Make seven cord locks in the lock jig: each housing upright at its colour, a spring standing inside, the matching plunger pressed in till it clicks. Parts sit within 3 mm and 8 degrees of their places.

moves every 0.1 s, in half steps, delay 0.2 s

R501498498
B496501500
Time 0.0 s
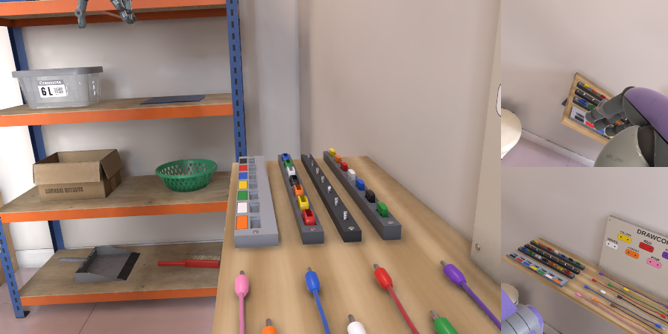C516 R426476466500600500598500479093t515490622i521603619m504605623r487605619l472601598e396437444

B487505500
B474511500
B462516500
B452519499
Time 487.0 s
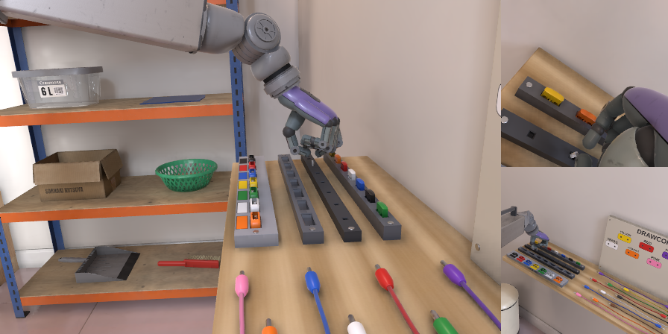C516 R524544419488599503598512483000t518537604i519559604m507536586r492531578l482532570e478486408

R500498500504530527500
R500498500504530527500
R500498500505528525500
R498500499505518516500
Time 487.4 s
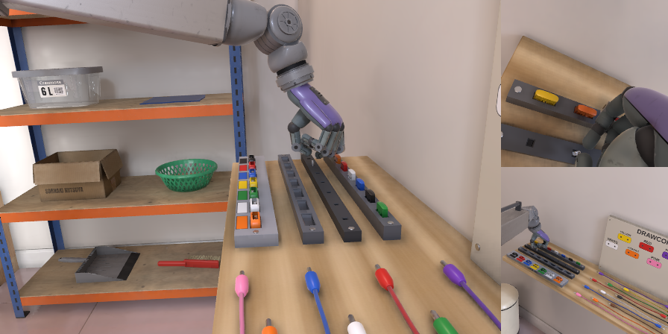C516 R524544419472595511589530464000t518538604i519558604m507536587r491531578l481532570e487483410

R498500499503508508500
hold
hold
R498502499
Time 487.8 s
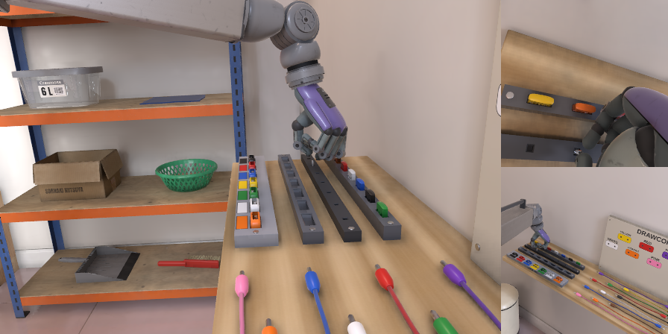C516 R523545420464592516581539456000t518538604i519558604m507536587r491531578l481532570e494482411

R500506500
R500508500
R498506499
hold
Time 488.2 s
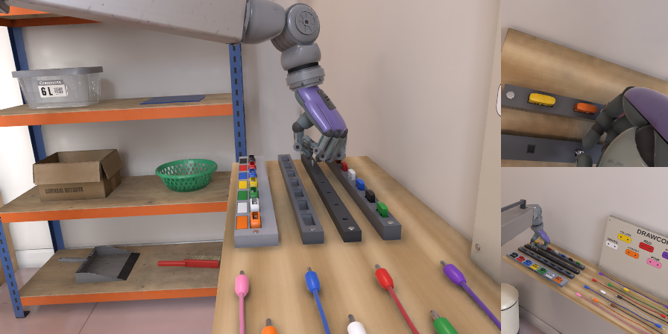C516 R524546420464592516581539456000t518538604i519558604m507536587r491531578l481532570e494483411

R498500499
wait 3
R498494499
R498492499
R498494499
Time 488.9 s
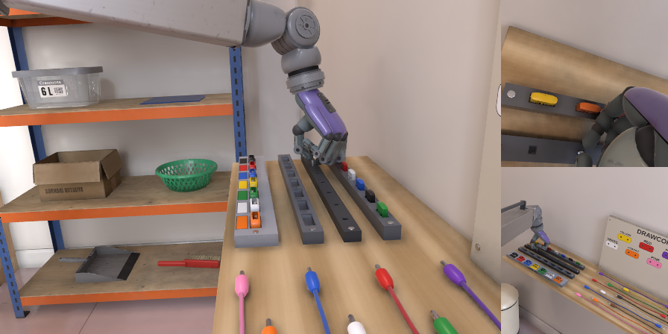C516 R524547420464592516581539456000t518538604i519558604m507536587r491531578l481532570e494484411

R498500499
hold
hold
hold
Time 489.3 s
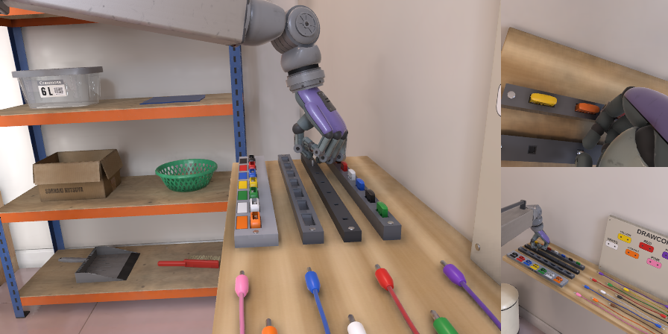C516 R524546420464592516581539456000t518538604i519558604m507536587r491531578l481532570e494484411

Rt500501500i500499500
Rt500504500i501496499
hold
Ri501496499
Rt500502500i500497499
Rt500498500i500499500r500500499
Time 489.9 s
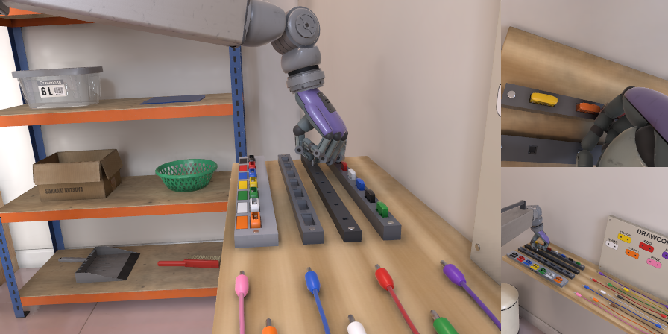C516 R524547420464592516581539456000t518541604i520555603m507536587r491531578l481532570e494484411

Rt500498499i500499499m500499497r501499497l501500498
Rt500500499i500498499r501499496l501500497
Rm500499496
Rm500499497r500500497l501500498
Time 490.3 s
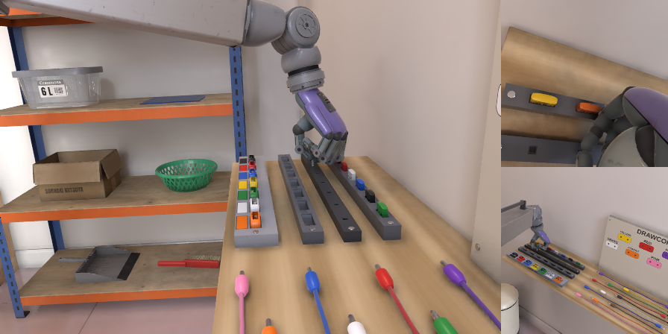C516 R524547420464592516581539456000t517540604i520554603m507535586r491531577l482532569e494484411

hold
Rr500500498
Rt500502499i500498499m500500498r500499497l501500499
Rt500503499m500499497r500499496l501499498
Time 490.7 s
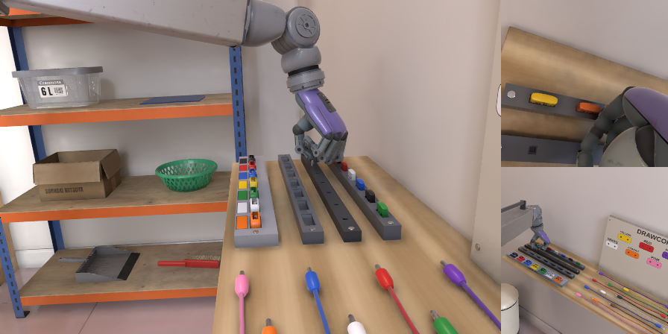C516 R524547420464592516581539456000t517540604i520553602m507534582r492531574l482532567e494484411

Rm500499496r500499496l501499497
Rm500499496
Rr500500497l501500498
hold
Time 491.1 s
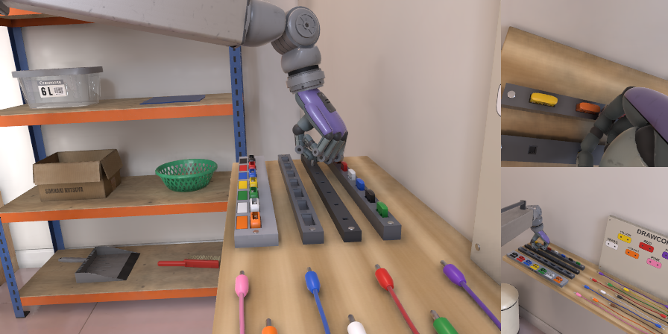C516 R524547420464592516581539456000t517540604i520553602m507534580r492530571l482531564e494484411

R497496496m500500499r500500498
R497492496
R498490499
Rr499500498
hold
